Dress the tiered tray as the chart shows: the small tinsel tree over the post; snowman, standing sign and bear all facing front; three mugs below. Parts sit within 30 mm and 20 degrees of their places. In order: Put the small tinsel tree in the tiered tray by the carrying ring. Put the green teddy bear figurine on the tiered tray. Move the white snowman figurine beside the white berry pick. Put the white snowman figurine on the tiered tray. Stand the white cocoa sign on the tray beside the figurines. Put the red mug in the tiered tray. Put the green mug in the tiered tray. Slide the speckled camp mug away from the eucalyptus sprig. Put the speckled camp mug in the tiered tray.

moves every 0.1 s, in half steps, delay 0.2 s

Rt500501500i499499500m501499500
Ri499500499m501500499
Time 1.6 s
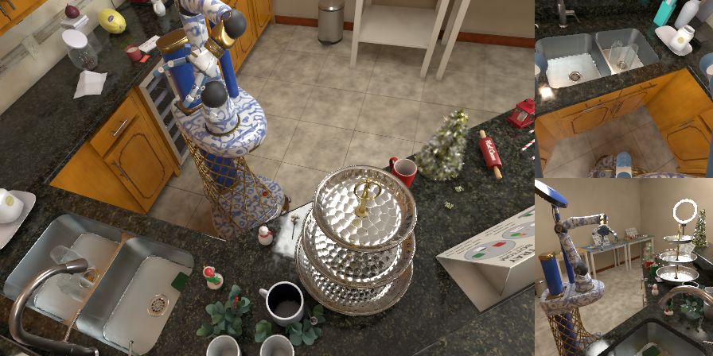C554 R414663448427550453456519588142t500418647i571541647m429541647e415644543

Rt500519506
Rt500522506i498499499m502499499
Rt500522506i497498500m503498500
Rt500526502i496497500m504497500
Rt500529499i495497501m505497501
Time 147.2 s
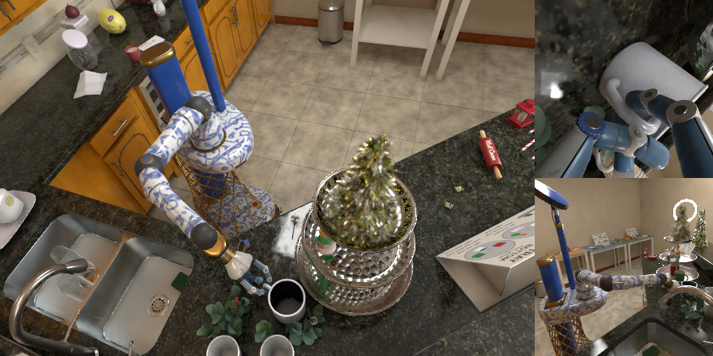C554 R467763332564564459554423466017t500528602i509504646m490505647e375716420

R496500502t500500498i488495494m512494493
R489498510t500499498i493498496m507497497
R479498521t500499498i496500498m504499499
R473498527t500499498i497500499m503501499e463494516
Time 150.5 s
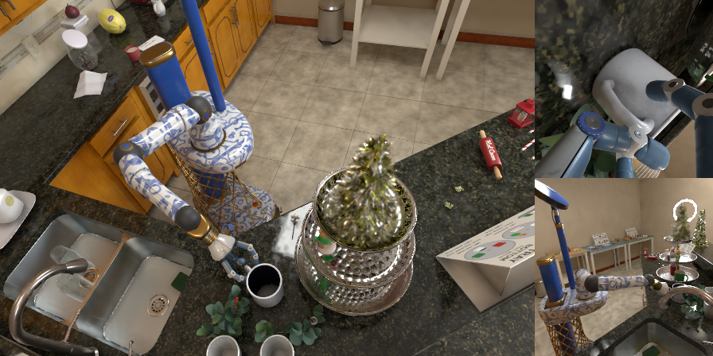C554 R452760348564564459554424465050t500528602i527516646m467521647e355708432

R504474518501528502500m504496499e528398526
R520484513501538502500e582354526
R526488512500538500500m501498500e616348532
R522488514502534499500e595400525
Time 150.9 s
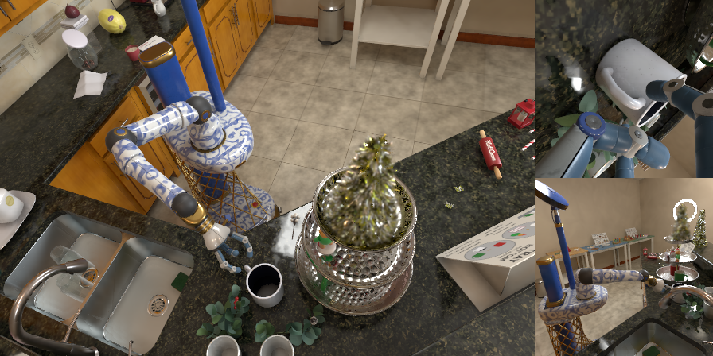C554 R450754351556565448548424457047t500529602i527516646m471517647e362686438

R521488512503532501500e551462508
R521490507500534500500e526492494
R525492506500536500500
R528494506500538500500
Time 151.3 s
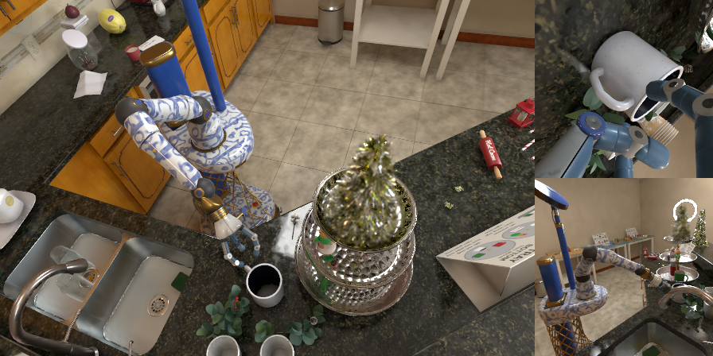C554 R454752354541565437536424445046t500529602i527516646m472516647e376673441

R526496503500534500500
R519498502500524500500
R510500502500514500500
hold
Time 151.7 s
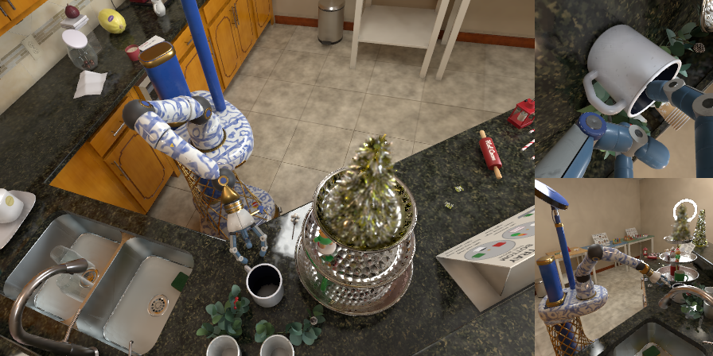C554 R459751354524565428521424438046t500529602i527516646m472516647e383673437

hold
hold
hold
Rt500490521i513507501m488507501
Rt500488523i515508502m486509502
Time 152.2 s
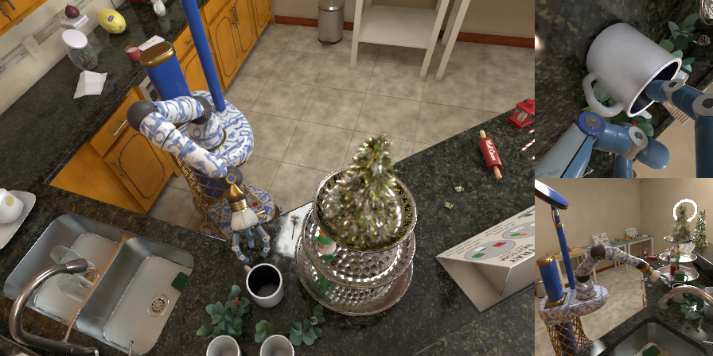C554 R460751354521565427518424437046t500529602i527516646m472516647e384673437

Rt500487521i515508502m486509502
Rt500488511i515508500m485509500
Rt500484514i515509499m485508499
Rt500485511i513508499m485508498
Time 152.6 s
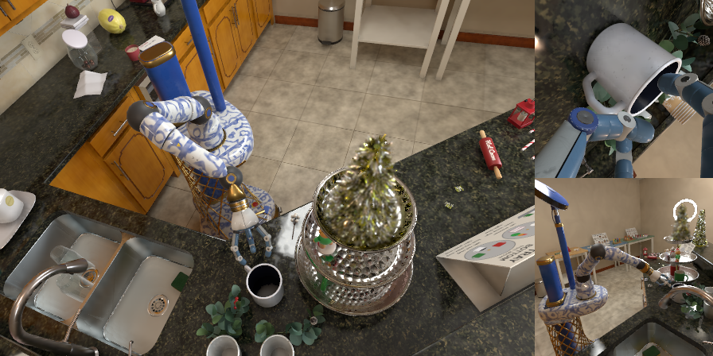C554 R460751354521565427518424437059t500517625i542524648m459524649e384673437

Rt500490505i509506500m489506499
Rt500491503i506504500m493504500
Rt500491502i505503500m495503500
Rt500490503i505503500m495503500
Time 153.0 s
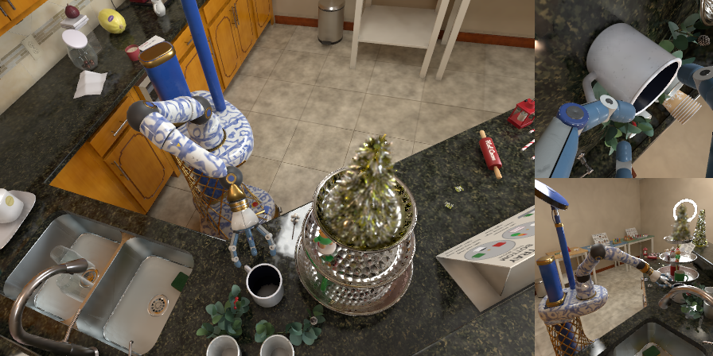C554 R460751354521565427518424437072t500501636i556533648m443533648e384673437

Rt500479510i505503500m495503500
Rt500477510i505503500m495503500
Rt500482506i505503499m495503499
Rt500484502i505503499m495503499
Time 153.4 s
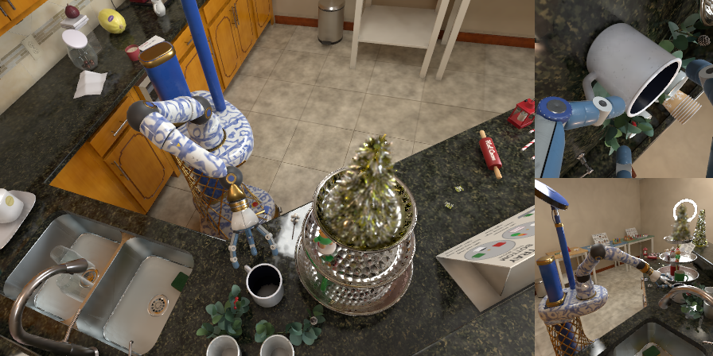C554 R460751354521565427518424437091t500485644i562536648m437537648e384673437

Rt500484501i505503499
Rt500482501
Rt500483500
Rt500484499
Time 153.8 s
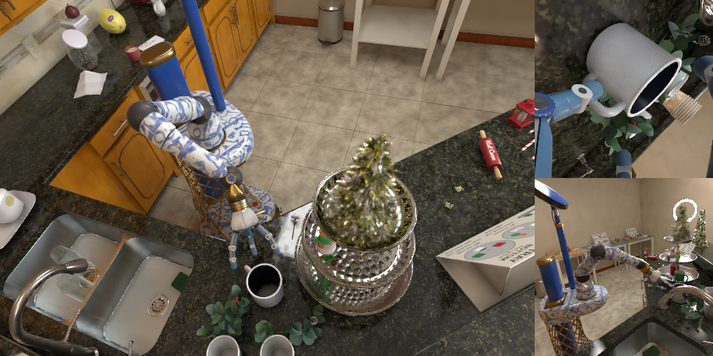C554 R460751354521565427518424437114t500463648i568540647m431540647e384673437

Rt500487498
hold
hold
Rt500500499
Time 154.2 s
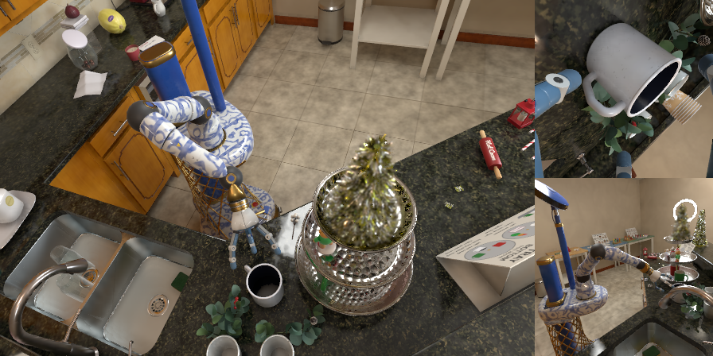C554 R460751354521565427518424437128t500444647i569540647m431540647e384673437

Rt500502500
Rt500503500
hold
R502502499
R507510492
R514520482
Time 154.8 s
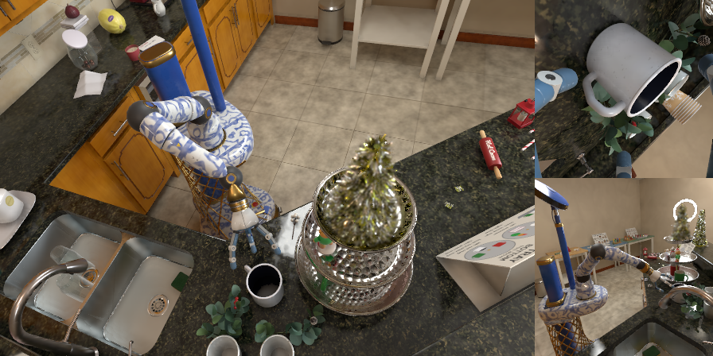C554 R460752354521565427518424437128t500445646i569540647m431540647e384674436

R515530472
R515534466
R514534464500500500500
R512534465
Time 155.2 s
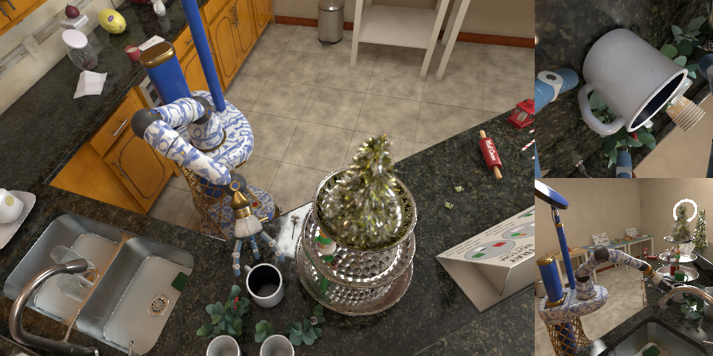C554 R463758349521566428519424437127t500445646i569540647m431540647e387680431

R508526471
R505520479
R504508489
R501502497
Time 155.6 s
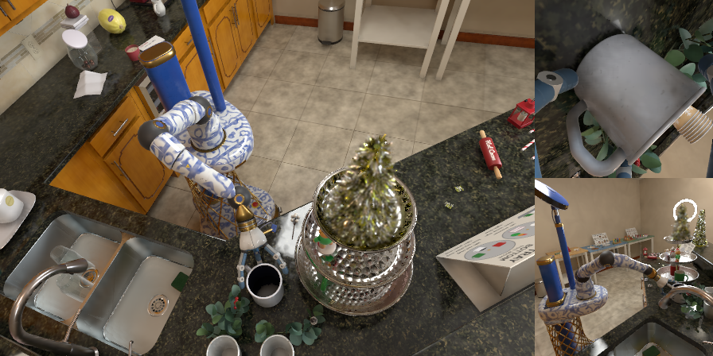C554 R465764342521566428519425437127t500445646i569540647m431540647e390686426

hold
hold
Ri498499500m502499500
Ri489494503m512493503
Ri485491505m515491505
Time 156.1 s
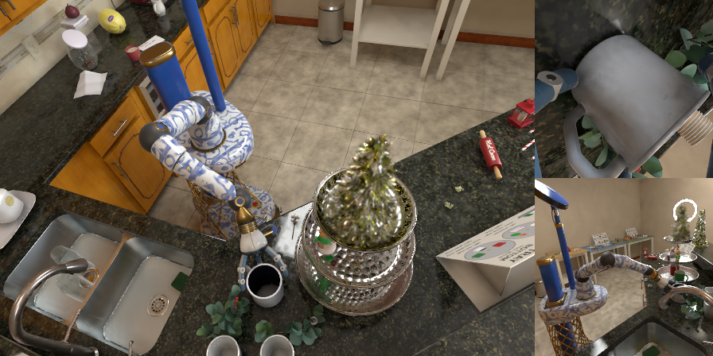C554 R465764342521566428519424437126t500445646i568540647m432539647e391686426

Ri485491504m515491504
Ri485491503m515491503
Ri485491502m516492502
Rt500499500i485492502
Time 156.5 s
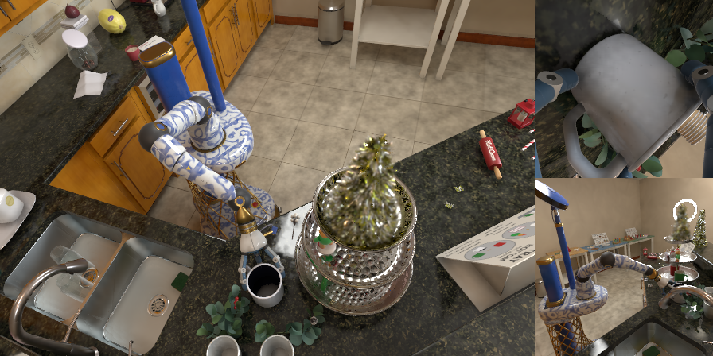C554 R465764342521565427518424437109t500445646i557532650m441533650e390686426

Rt500497500
Ri486494501
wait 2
R501482502
R500460504
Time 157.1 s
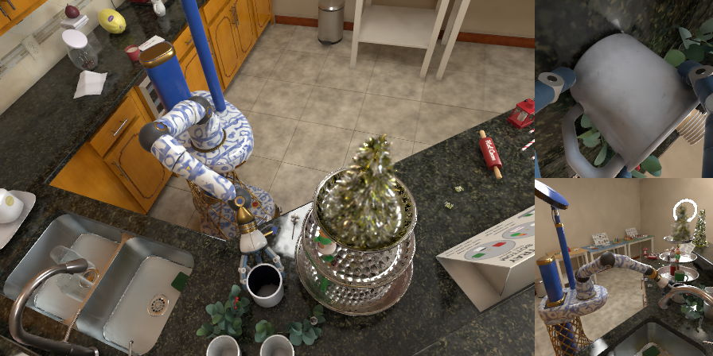C554 R465764342521565427518424437110t500443646i556531651m441532650e390686426

R502440521500498500500e493462526
R503428547500496500500e485450538
R506436580500492500500
R512448606500488500500
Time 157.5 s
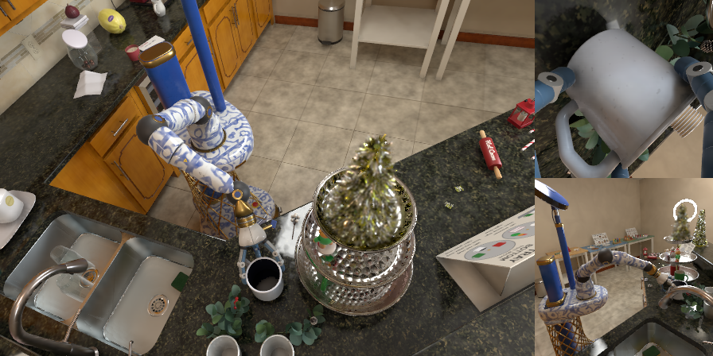C554 R466753347522566428519425437107t500442646i557526651m442527651e389678432

R517458616500488500500
R522462616500488500500
R533464613500488500500e504452554
R548468610501488502500
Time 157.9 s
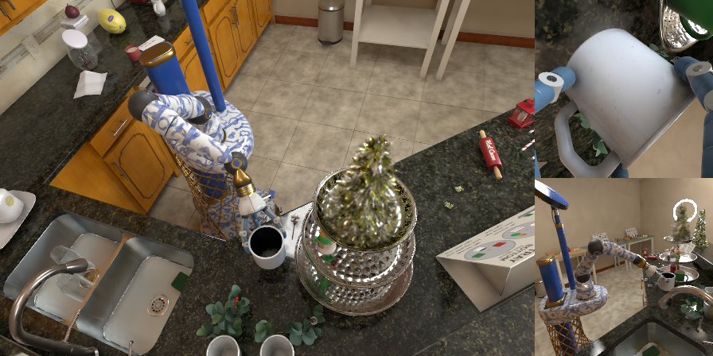C554 R470743371529565430525424440107t500442646i557526651m442527651e387664445

R562472603501488502500
R575474597500488500500
R584478590502488499500
R588482584502486499500e551498499
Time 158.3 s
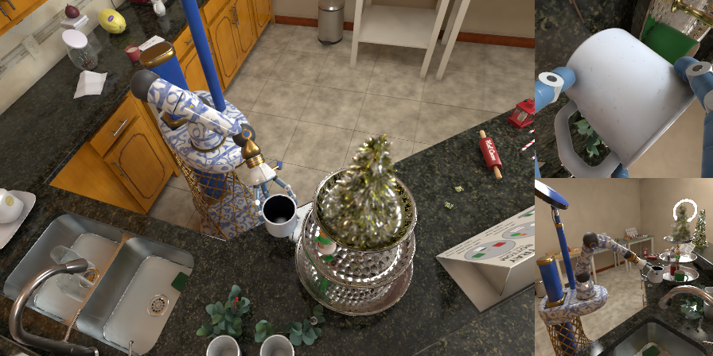C554 R483737393534566433530424442107t500442646i557526651m442526651e393657454

R583486573500488500500e547504492
R572486560499490498500
R553490545499492498500
R533492531500494500500
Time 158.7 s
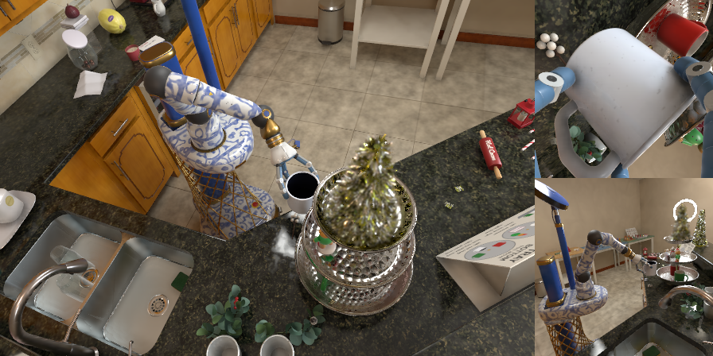C554 R501734409540566436535425444107t500442646i557526651m442526651e404657453

R514494515
R504496504
R500498500499498498500
hold
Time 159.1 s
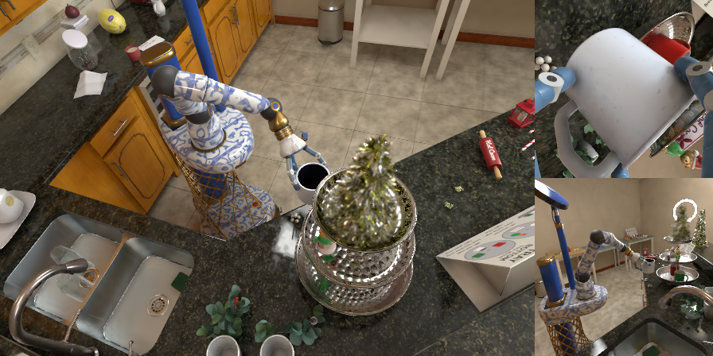C554 R506733413541566437536425445107t500442646i557526651m442526651e407657453

hold
Rt500492500
Rt500494500
Rt500484497
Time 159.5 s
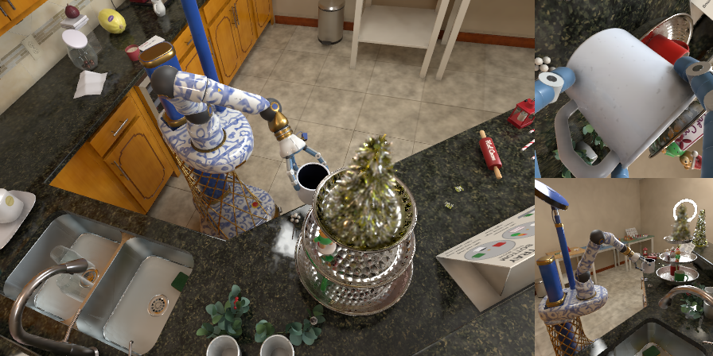C554 R506733413542566437537425445107t500441647i557526651m442526651e407657453

Rt500479494
Rt500479493
Rt500484495
Rt500490497
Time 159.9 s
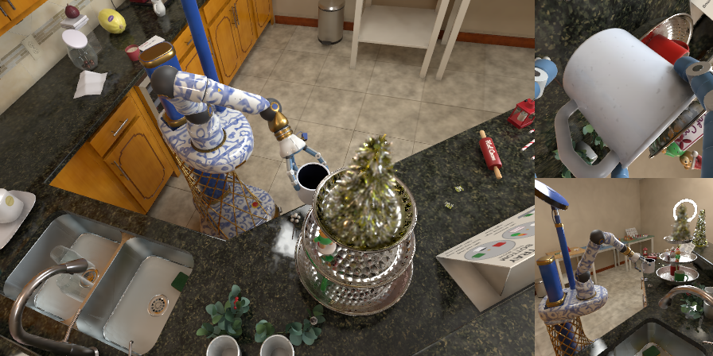C554 R506733413542566437537425445122t500419642i557526651m442526651e406657453

Rt500493498
Rt500493498
Rt500494497
hold
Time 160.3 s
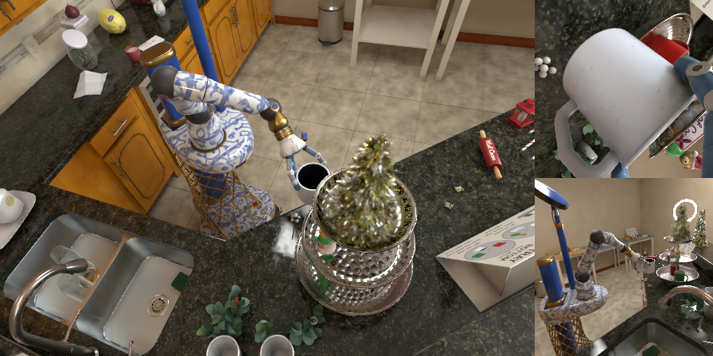C554 R506733413542566437537425445130t500407638i557526651m442526651e406657453

hold
R507500483495500498500
R515504466491500495500
R518512455491500495500
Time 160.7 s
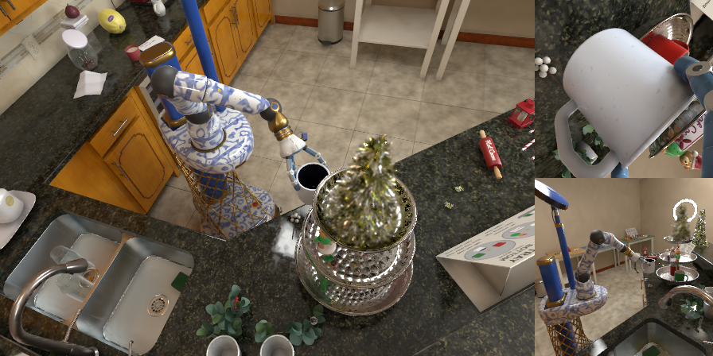C554 R507734411542565436536424446132t500404636i557526651m442526651e407657452

R519514453491498495500
R520514455e515530462
R520512455
R519506457
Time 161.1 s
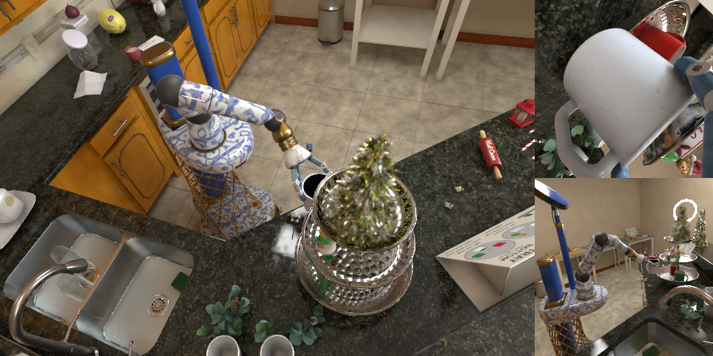C554 R511737401544560434535420450132t500404636i557526651m442526651e411663445

R518502460
R518500460
R517500458
R518500460
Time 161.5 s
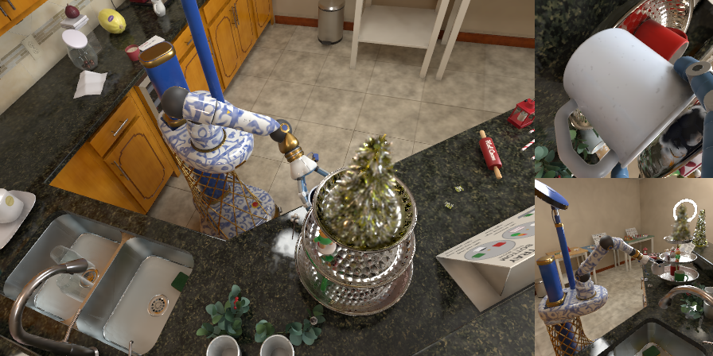C554 R515738391544560434535420451132t500404636i557526651m442526651e414668440

R518500460
R516504465
R514508471
R511512477
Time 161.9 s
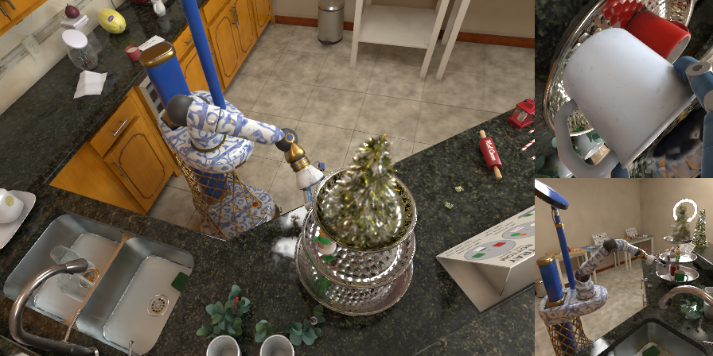C554 R520740381544560434535420450132t500404636i557526651m442526651e417672436

R510516479
R508518480e509526482
R508516480
R507518483
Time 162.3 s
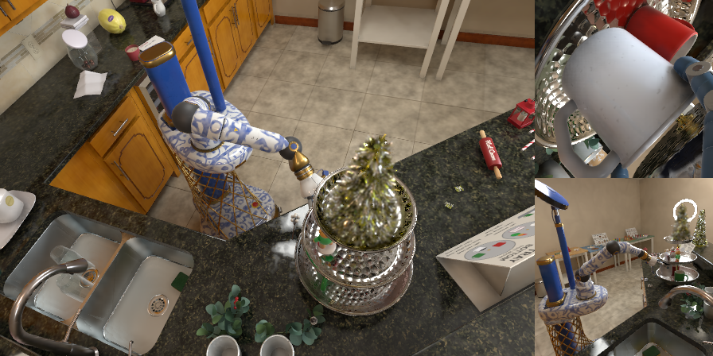C554 R522743377544560434535420451132t500404636i557526651m442526651e419677433

R507518488
R505520491
R500522496
R499522498
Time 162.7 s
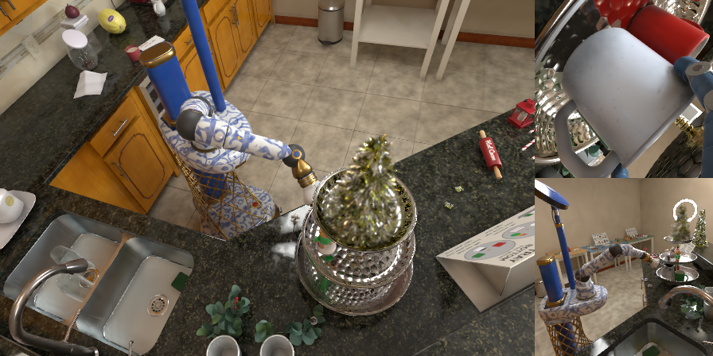C554 R524748374544560434535420451132t500404636i557526651m442526651e421681430

R500520500
R497520504
R496516504
R497508504
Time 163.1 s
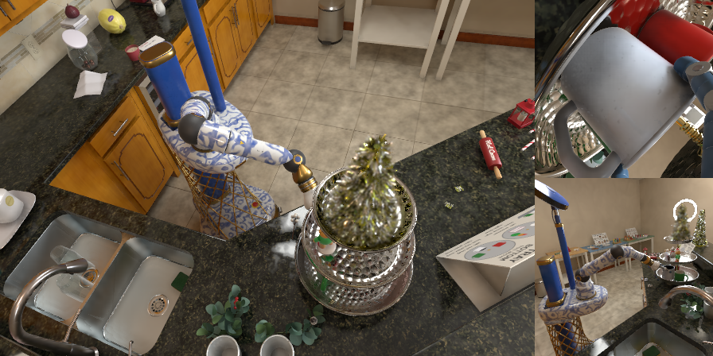C554 R523753374545560434534420451132t500404636i557526651m442526651e422684429

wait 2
R498502501
Rt500494497i505503500m497502500
Ri501501501m499500501
Rt500494497i500499502m501499502
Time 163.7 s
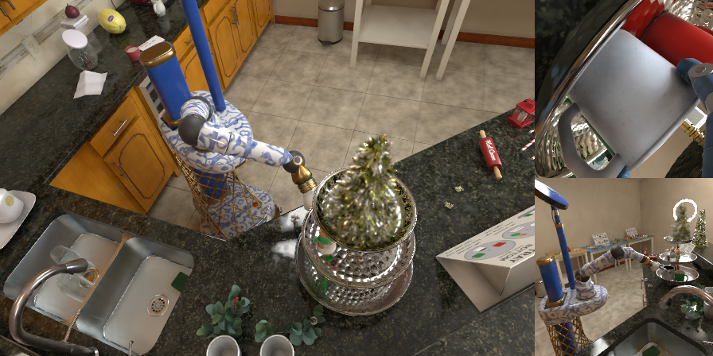C554 R523754374545560433534420451134t500404636i557529650m442530651e422684429

R500502500t500493496i501500501m501498502
Rt500493496i504502500m497502500
R500498500t500493495i507504498m494504498
R500500500t500495496i508505498m491506498
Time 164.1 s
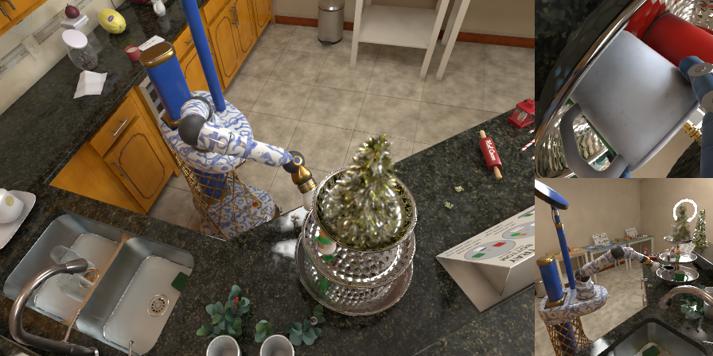C554 R523755374545560433534420451142t500395631i560530652m441530652e422684428

R500500500i511509495m489509495
Ri508508496m491508496
Rm495506496
Ri502503498
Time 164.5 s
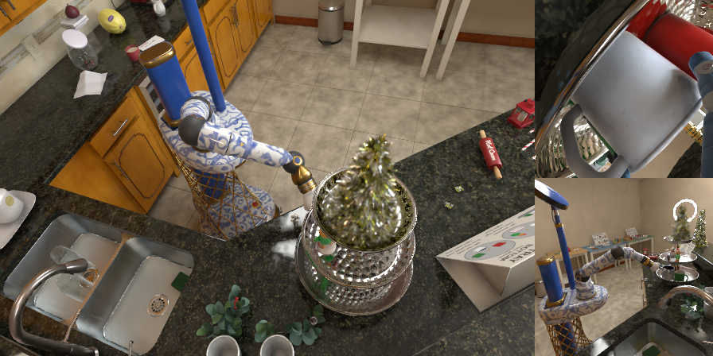C554 R523755374545560433534420451142t500389626i570537649m431537649e422684428

hold
Ri500501499
R499498503
R494490510
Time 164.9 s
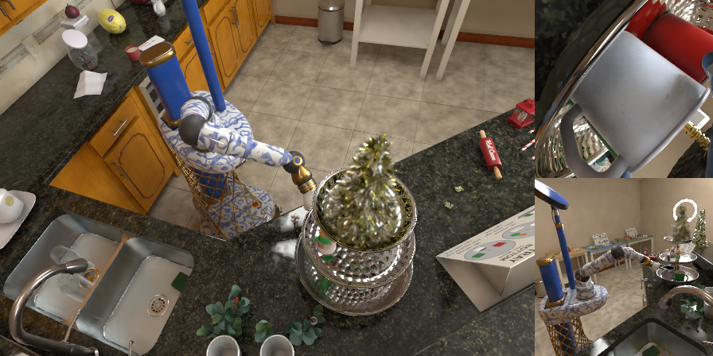C554 R523755374545560433534420451142t500388626i573541646m427541646e422684428

R486478520i500501500
R477468531
R471464541
R466468553
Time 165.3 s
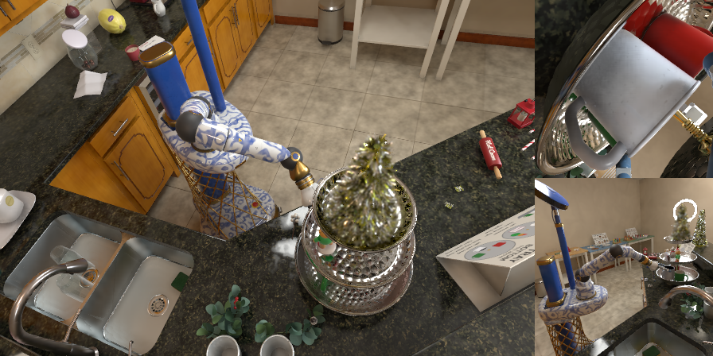C554 R520750378545560433534420451142t500389626i573542646m427542646e419679431

R460472560e468458529
R459468562e466456535
R461464561e469452542
R468460558e472452547
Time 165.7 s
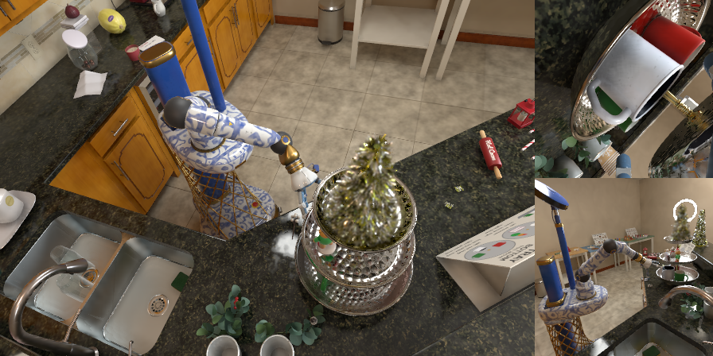C554 R512743391545560433534420451142t500389626i573542646m427542646e412670438

R474458551e476456547
R481464538
R487474524
R496488511
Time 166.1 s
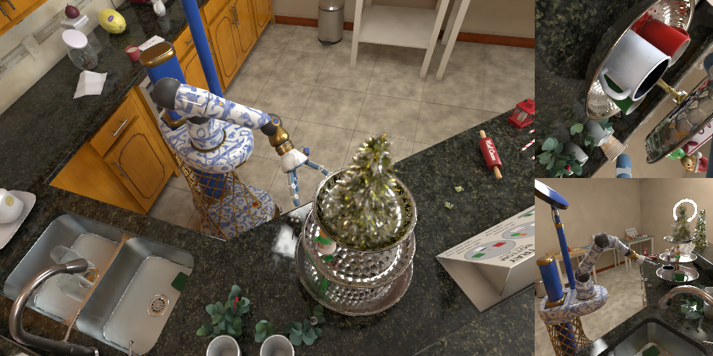C554 R506735402545560433534420451142t500389626i573542646m427542646e406660448

hold
hold
hold
hold
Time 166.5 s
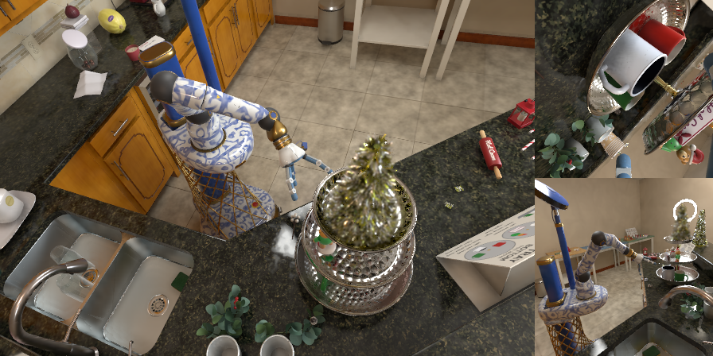C554 R506734403544560433534420451142t500389626i573542646m427542646e406659450

hold
hold
hold
hold
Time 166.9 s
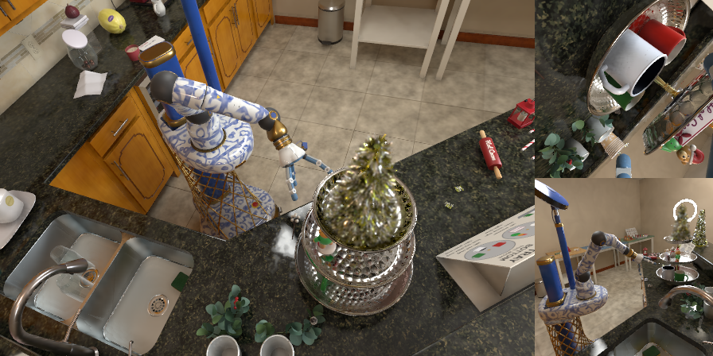C554 R506734403544560433534420451142t500389626i573542646m427542646e406659449

hold
hold
hold
hold
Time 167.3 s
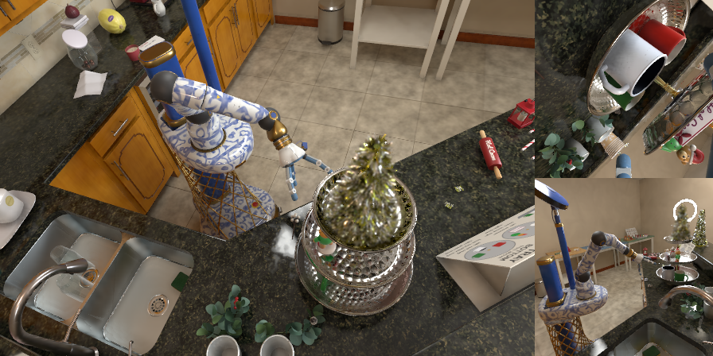C554 R506734403544560433534420451142t500389626i573542646m427542646e406659449

done
